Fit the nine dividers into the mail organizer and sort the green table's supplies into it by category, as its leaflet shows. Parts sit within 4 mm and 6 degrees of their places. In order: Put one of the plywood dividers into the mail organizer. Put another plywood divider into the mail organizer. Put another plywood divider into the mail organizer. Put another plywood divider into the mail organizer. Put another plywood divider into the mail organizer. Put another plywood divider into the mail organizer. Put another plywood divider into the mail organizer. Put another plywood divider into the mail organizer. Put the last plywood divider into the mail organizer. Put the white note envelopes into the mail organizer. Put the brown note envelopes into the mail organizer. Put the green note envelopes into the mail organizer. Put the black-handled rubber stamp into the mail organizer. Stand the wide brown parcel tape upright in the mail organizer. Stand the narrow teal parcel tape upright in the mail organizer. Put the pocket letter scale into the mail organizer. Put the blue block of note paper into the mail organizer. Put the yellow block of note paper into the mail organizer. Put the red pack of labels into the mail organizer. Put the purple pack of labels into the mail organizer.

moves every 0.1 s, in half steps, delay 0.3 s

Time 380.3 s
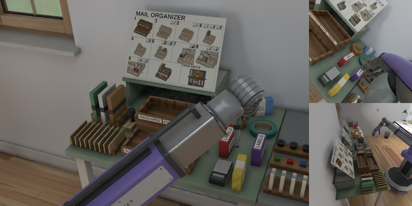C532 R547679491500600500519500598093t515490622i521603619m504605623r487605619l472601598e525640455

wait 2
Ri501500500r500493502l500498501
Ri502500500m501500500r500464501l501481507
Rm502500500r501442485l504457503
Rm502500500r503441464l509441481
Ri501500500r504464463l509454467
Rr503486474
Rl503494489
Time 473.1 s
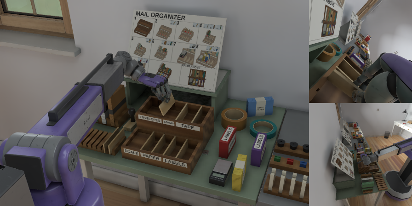C532 R495716598531593478586463466002t515539622i523556621m506556623r492529565l483531558e449677591

R502502496506500500500
R500502494510500499500
R498502496510502497500
R496502498506508496500
R498502500504508498500
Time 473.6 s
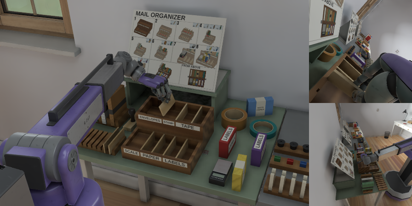C532 R495717598531593482586464464002t514539622i523556621m506556623r492529565l483531558e448676589

R500502496504502498500
R502500494502496498500
hold
hold
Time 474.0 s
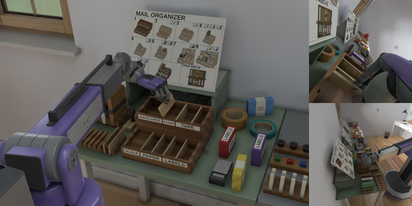C532 R495717598533593485584464460002t514539622i523555621m506556623r492529565l483531558e448677589

R508498494507500514500
R515496491512500529500
R517496489514500533500
R517500491514500533500
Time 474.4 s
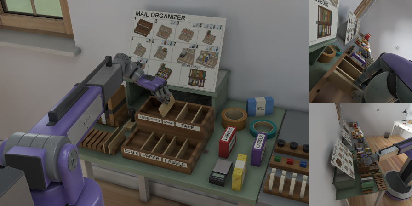C532 R495717598530595487586468460002t514539622i523555621m506556623r492529565l483531558e449676587

R515502491516500533500
R515504491514500529500
R510512493509500519500
R504522496
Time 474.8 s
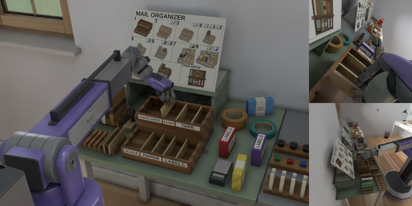C532 R498718597506600497591493458002t514539622i523556621m506556623r492529565l483531558e460668582

R500528498
R500530498
R500524498
R500518498
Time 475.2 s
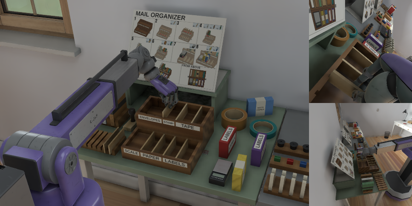C532 R498723596498600501591502458002t514539622i523556621m506556623r492529565l483531558e464670580

R500510498
hold
hold
Rt500507498i500498500m500497499r500500499
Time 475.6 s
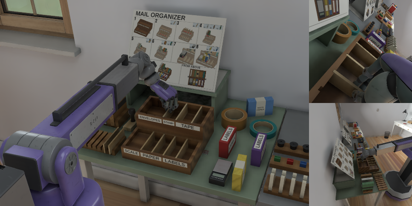C532 R498727596498600501591502458002t514539622i523555621m506556623r492529565l483531558e464673580

R500496498t500502500i500499500m500499500
Rt500499500i500501500m500501500r499500500l500500499
R500494498r499500500l500500499
R500482498i500501500r500500499l500500501
R496468496t500499499i500501500m500501499r501500500l500500501
R476456491t500497500i500503501m500503500
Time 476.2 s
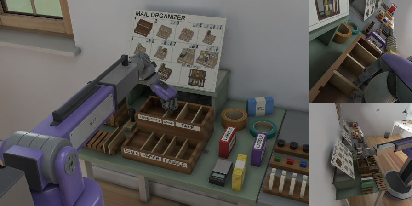C532 R498727596498600501591502458005t514537623i524556622m506557623r492529566l483531557e464673580

R453454485t500496500i500503501m500504500
R425464480r499500502l500500502
R409480475t501499500i500502500m500501500r499501507l500500508
R399492471498500500500l500500505
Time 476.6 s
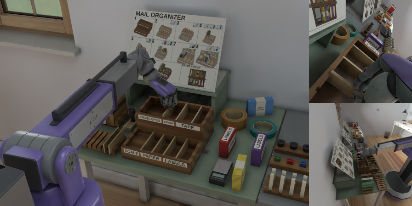C532 R495720595498600501591502458009t514535622i524559622m506559623r492529566l482531558e459666578

R399504471r500501507l500501508
R399514471l500501506
R401522471500500500500r500501503l500501505
R406530469r500501502
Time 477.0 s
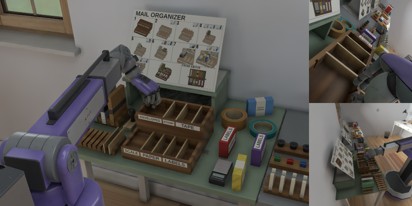C532 R476716590499600501591501458013t515533622i524561623m506561623r492530572l482531563e442665572

R408538469498500500500l500501502
R413548471
R423554476
R445554481l500500501
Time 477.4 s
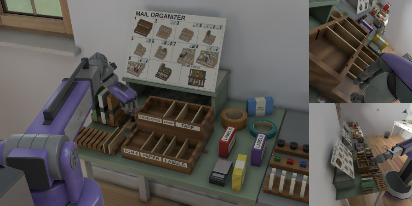C532 R455722584500600501591501458013t515533622i524561623m506561623r492531577l482532569e424670566

R465550486500500500500
R482538491
R492524496
R500512498
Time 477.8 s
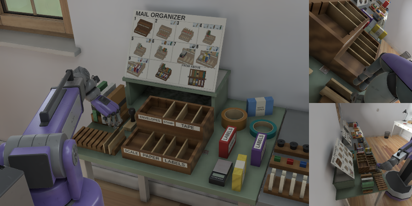C532 R441733579500600500591500458013t515533622i524561623m506561623r492532578l482532570e413680562

hold
hold
hold
R500508500
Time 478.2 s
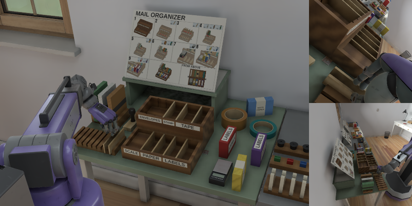C532 R439738579501600500591500458013t515533622i524561623m506561623r492532578l482532570e413683562

R498518502500500502500
R500522500
R502520498t500503499i500498499m500499500
R502512498t500506499i500495499m500496500
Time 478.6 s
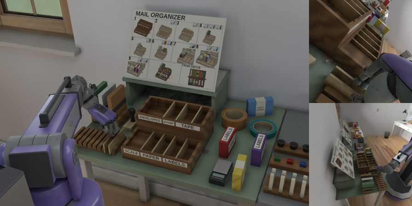C532 R439740579500600500591500458013t515533622i524561623m506561623r492532578l482532570e412684563

R502504498i500498500
Rt500504500m500496500
Rt500499500i500499499m500495500
R502500498t500498500i500496499m500501500
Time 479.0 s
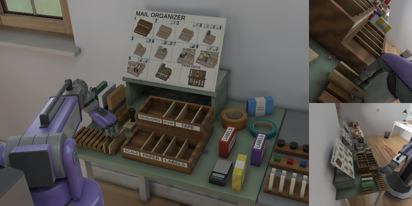C532 R439743579500600500591500458005t515538622i524558622m506558623r492532578l482532570e413687563

Ri500499500
Ri500503501
R502498498i500501500m500501500
Ri500496499
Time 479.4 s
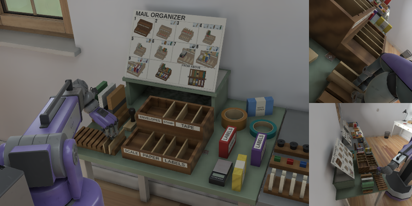C532 R439743579500600500591500458005t515536622i524556622m506557623r492532578l482532570e413687563

Ri500497499
Ri500502500
Rt500503499i499500500m500499500
Rt501508498i499497499m500497499r500499498l501500498
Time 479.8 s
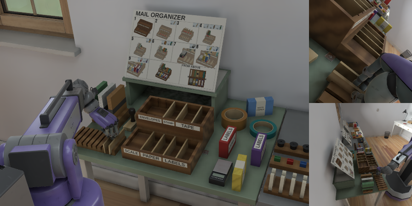C532 R439743579500600500591500458005t515536622i524556621m506557622r492532578l482532570e413687563

R502500498t501511496i499494498m500496498r500499496l502499496
Rm500496498r500499496
Rr500499496l502499496
R502490498t501508497i499496499r500499496l501499496
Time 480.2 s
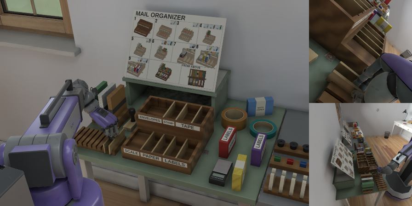C532 R439743579500600500591500458002t515539621i523556621m506556622r492531575l483532567e413687563

R502476498t501507498r500499496l501499496
R504460500m500497499r500499496l501499496
R504444502t501506498r500499496l501500497
R513430511498500498500i500497499r500499496
R525416523494498494500r500499496l500501499
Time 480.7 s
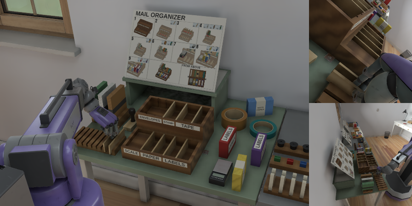C532 R439740579500600500591500458002t515538621i523555621m506556622r492529571l483530562e413683563

R540416536489498487500m499497499l500501499
R554426545483500481500
R567440552481500475500
R577450552479498473500
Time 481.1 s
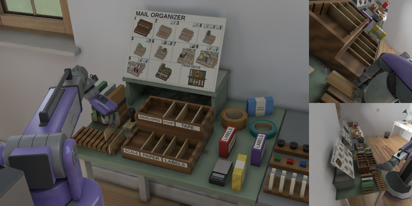C532 R443725583503600497591497459003t515538622i524555621m507556622r492528567l483531559e415671569

R584460548479498475500i499498500r499501498
R590468543481500475500
R592478537487500479500
R598484531
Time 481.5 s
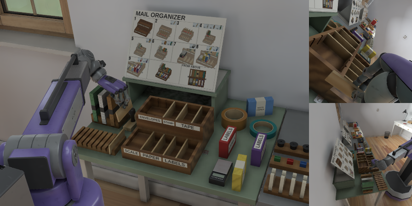C532 R458712593519597483589476462003t515538622i524555621m506556622r492528566l483531558e422668585

R593496521500498496500
R580508510
R556520505
R532524502
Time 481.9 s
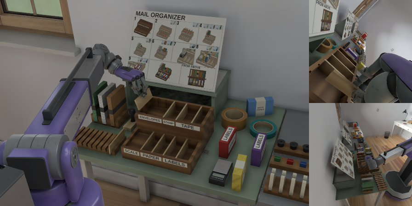C532 R478708600529593475586464464003t515538622i523556621m506556622r492529566l483531558e436669595

R512520499
R504512498
hold
hold
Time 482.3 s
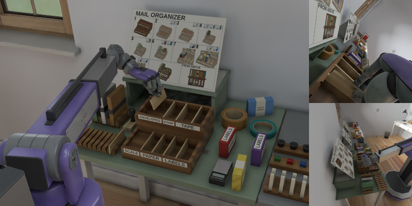C532 R487712602529593476586463464003t515538622i523556621m506556622r492529566l483531558e443674596

R500498496
hold
hold
hold
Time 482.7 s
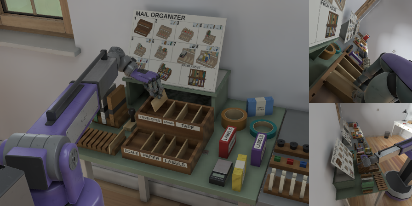C532 R488713602530592476586463464003t515538622i523556621m506556622r492529566l483531558e443674596

hold
R500502498
R500508498498500498500
R498510500
R496506500500496500500t500506498
R496502500500492500500
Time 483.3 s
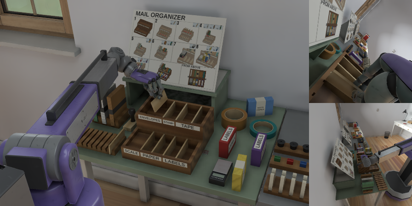C532 R487715602530592476586462464003t515538622i523556621m506556622r492529566l483531558e442675596

R500500498500496500500
R502500498500502500500
hold
hold
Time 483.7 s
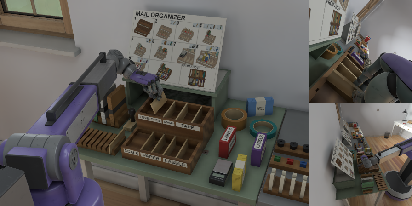C532 R487716602531592476586462467003t515538622i523556621m506556622r492529566l483531558e441677595

R502498498
R502500498504500500500
R502500496508500500500
R502502494510500499500
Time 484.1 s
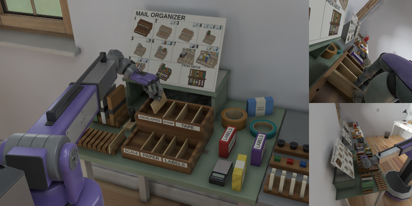C532 R487716602531592476586462466003t515538622i523556621m506556622r492529566l483531558e442677596

R500504494510500497500
R498504496508504496500
R496502498506508498500
R498502500504506498500
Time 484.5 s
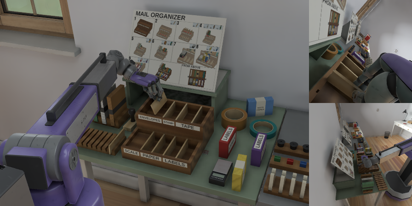C532 R487717602532593482586463464003t514538622i523556621m506556622r492529566l483531558e441677593

R500500496504500498500
hold
R502500496
hold
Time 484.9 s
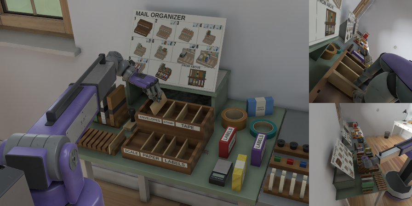C532 R486717602533593484584463460003t514538622i523556621m506556622r492529566l483531558e441677593

hold
R504498496504500508500
R508498494507500514500
R510496493509500519500
R510496495509500521500
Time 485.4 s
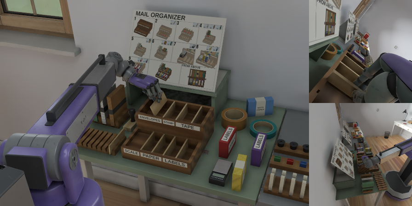C532 R487717602531594485585465460003t514538622i523556621m506556622r492529566l483531558e441677592

R514498493513500525500
R515500491514500529500
R517502489514500531500
R517506491512500531500
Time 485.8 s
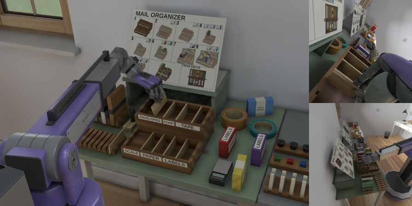C532 R488717601517598492589481458003t514538622i523556621m506556622r492529566l483531558e448671589

R510514495509500519500
R504522496504500506500
R500528498
R500528498
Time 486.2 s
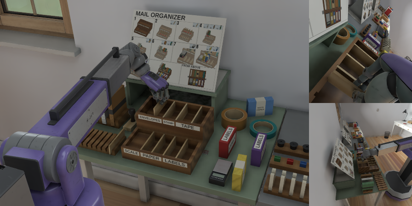C532 R490719600498600501590502457003t514538622i523556621m506556622r492529566l483531558e457667584

R500524498
R500518498
R500510498t502506497m500497498
hold
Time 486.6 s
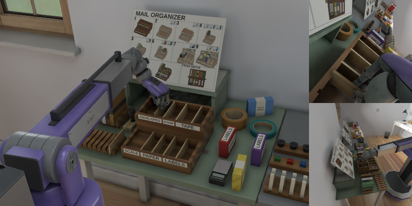C532 R490725600497600501590503457003t514538622i523556621m506556622r492529566l483531558e458672584

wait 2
Rt501505499i500498500m500498499
R502496498t500502500i500499500m500499500r500500499
Rt500499500i500501500m500501500r500500501l500500501
R500494498r499500500l499500500
R500482498t500499499i500501500r500500499l501500500
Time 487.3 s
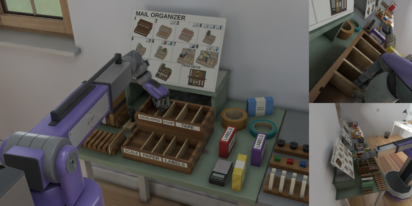C532 R490727600497600501590503457003t515538621i523556621m506556622r492529566l483531558e458673584

R496466496i500501501m500501500r500500499l501500500
R477456487t500499500i500502500m500502500
R453452473i500504501m500503501r500500503l500499504
R430466462t501498501r500500505l500500504
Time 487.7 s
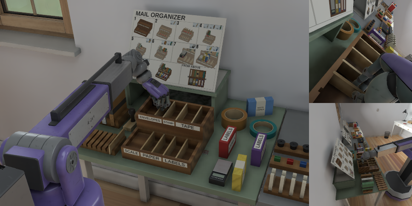C532 R490724600497600501590503457006t514536621i523557622m506557622r492529566l483531558e457670584

R414484455m500502501r499502508l500501508
R406502453500500498500r499502506l500501506
R404516451498498498500m500501500r500502505l500501503
R410528453498498498500r500501503l500501502
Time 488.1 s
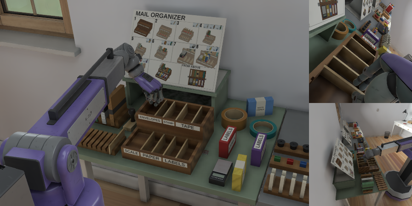C532 R479717594498600501590503457010t515535621i523560622m506560623r492529570l483531561e445664576

R414538453r500501502l500501505
R420548456500500500500
R428556460r500500501
R447558471
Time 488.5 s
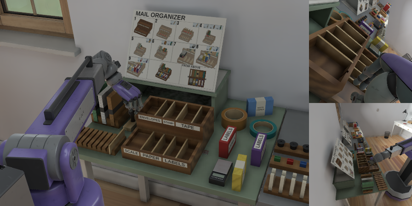C532 R459721585500600501591500458012t515534622i523561623m506561623r491531577l482532567e428669566

R467554482
R485542489
R494528494
R500512498
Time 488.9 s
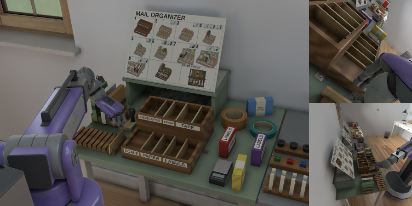C532 R446733578501600501591500458012t515534622i523561623m506561623r491532579l482532570e418679560

hold
hold
R502508498500498500500
R502518498
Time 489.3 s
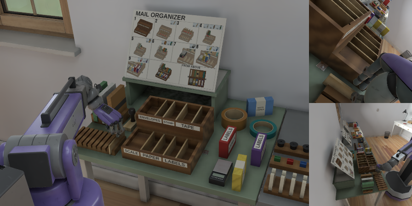C532 R444738577500600501591500458012t515534622i523561623m506561623r491531579l482532570e417682560

R500522498
R500518498t500501500i500499500m500498500
R502512498t500505500i500496499m500495500
Rm500495500
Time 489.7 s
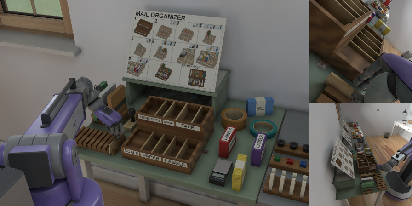C532 R444741577500600501591500459012t515534622i523561623m506561623r491531579l482532570e417685560

R502500498t500504500m500495500
Rt500499500i500501500
Rm500500499
hold
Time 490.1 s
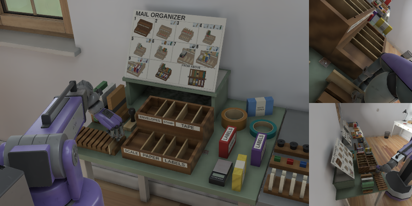C532 R444743577500600501591500459005t515538622i523557622m506557623r491531579l482532570e417687560

Ri500502501
Ri500503501
Rt500505499i500503501m500498500r500500498
Rt501510497i500499500m500495499r500499496l501500497
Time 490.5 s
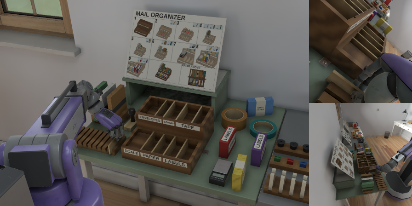C532 R444743577500600501591500459006t515536622i523558622m506557623r491531579l482532570e417687560

R500500498t501511496i500497499m500494498l501499496
R500500498498500500500i499496499m499493497r500499496
Rm499492497r500499496l501499496
Ri500499500r500499496
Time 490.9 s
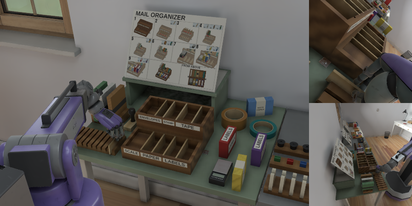C532 R444743577500600501591500459004t515539621i523560622m507557623r491531577l482532568e417687560

Rr500499496l501500496
R502496498t500508497m500493497r500499496l501500496
R502484500t500507498r500499496l501500496
R502466500m499493497r500499496l501500497
